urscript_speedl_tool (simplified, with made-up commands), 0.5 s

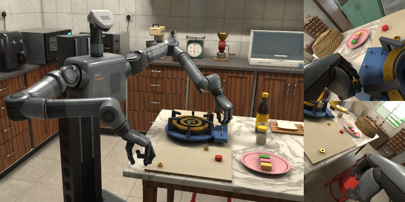R -34 558 1061, 0 100 0, 100 0 8, 30, tips 17 23 123, 26 70 125, 6 70 124, -13 40 66. L 387 591 1587, 0 100 0, -61 0 79, 11, tips 17 -30 123, 24 -57 125, 6 -59 125, -14 -43 56. Base. Camera 681, 1 29 96, 100 -2 0

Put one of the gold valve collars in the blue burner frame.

right: speedl(in_tool([0.000, 0.000, 0.000, 0.00, 0.00, 0.00]), a=5)
right: rq_move(173)
right: set_thumb([0.000, 0.000, 0.000])
right: set_index([0.000, 0.000, 0.000])
right: set_middle([0.000, 0.000, 0.000])
right: set_ring([0.000, 0.000, 0.000])
left: speedl(in_tool([0.000, 0.001, 0.004, 0.00, 0.00, 0.00]), a=5)
left: rq_move(255)
left: set_thumb([0.000, 0.000, 0.000])
left: set_index([0.000, 0.000, 0.000])
left: set_middle([0.000, 0.002, -0.003])
left: set_ring([0.000, 0.000, 0.000])
set_base([0.000, 0.000, 0.000])
